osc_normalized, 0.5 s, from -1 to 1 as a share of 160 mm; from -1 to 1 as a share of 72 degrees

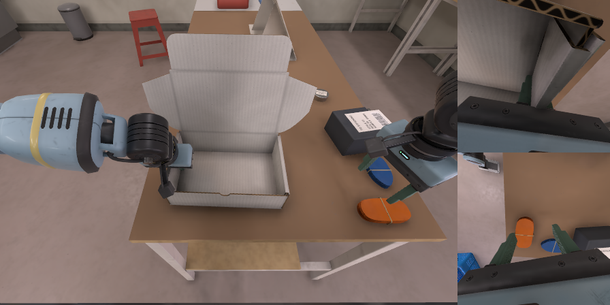R 424 -309 118, 5 -3 -100, 93 35 3, 70. L 530 138 20, 36 -2 -93, 4 100 -1, 9. Base. Head 0 52. Camera 207 0 485, 62 0 -78, 0 -100 0

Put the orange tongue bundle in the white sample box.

[-0.120, -0.325, -0.035, 0.031, 0.026, -0.266, -0.28, 0.000, 0.000, 0.000, 0.000, 0.000, 0.000, 0.84, 0.000, 0.000, 0.000, 0.000, 0.000]
